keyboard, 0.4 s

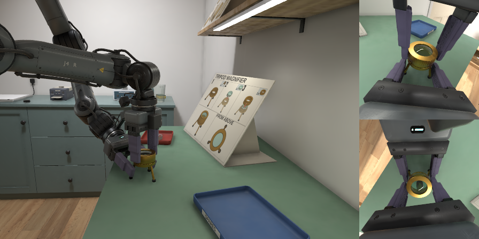R -90 248 636, 0 100 0, 54 0 84, 59. L -98 289 644, 69 37 -62, -67 0 -74, 65. Base. Camera 317, 1 23 97, 100 -2 0

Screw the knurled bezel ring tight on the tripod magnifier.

R> e3 x12 L> x11
